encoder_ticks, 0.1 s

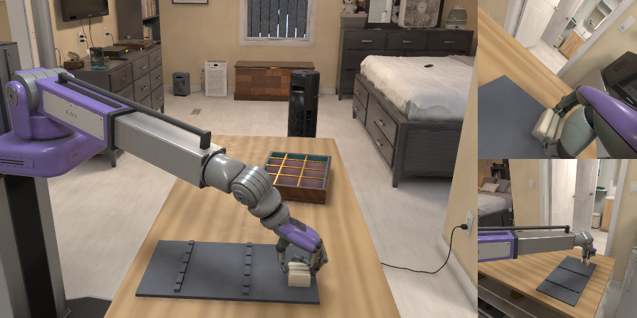R joints 23 82 259 25 -53 -44, 830 -257 43, 0 0 -100, 98 18 0, 43, tips 15 15 122, 24 73 123, 6 73 123, -8 31 76, -18 31 67. Torso joints 661. Base. Camera 894 -1112 618, -22 91 -35, 97 24 0
2315,2986,259,2328,1445,1553,43,15,15,122,24,73,123,6,73,123,-8,31,76,-18,31,67,661,0,0,2048

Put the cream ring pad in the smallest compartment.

2314,2988,259,2327,1444,1554,28,16,28,119,23,64,122,6,66,121,-8,30,72,-16,31,63,661,0,0,2048
